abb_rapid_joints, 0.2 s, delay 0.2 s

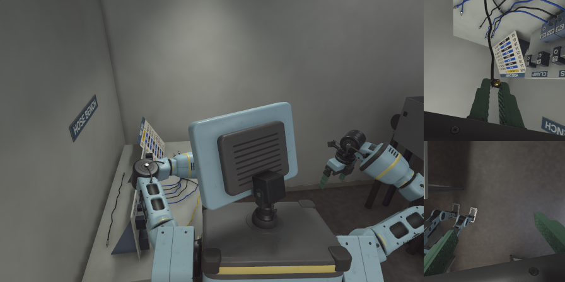R joints 141 73 -99 115 -68 104 -161, 356 -364 429, 14 7 -99, 44 -90 0, 110. L joints 115 29 -106 99 -141 84 98, 627 190 359, 82 33 -47, -37 93 1, 13. Torso joints 507. Base. Camera -474 161 1085, 87 -3 -49, -2 -100 1
T_ROB_R: MoveAbsJ [141.0,72.8,-99.0,114.9,-68.5,103.5,-161.2], vmax, fine, tool0;
T_ROB_R: g_MoveTo 110.0;
T_ROB_L: MoveAbsJ [115.5,29.2,-105.8,99.0,-140.6,84.3,97.8], vmax, fine, tool0;
T_ROB_L: g_MoveTo 13.5;
Set_torso [507.2];
Set_base [0.0,0.0,0.0];

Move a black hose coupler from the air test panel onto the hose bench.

T_ROB_L: MoveAbsJ [109.9,28.8,-106.1,112.5,-136.4,98.5,113.3], vmax, fine, tool0;
T_ROB_L: g_MoveTo 0.0;
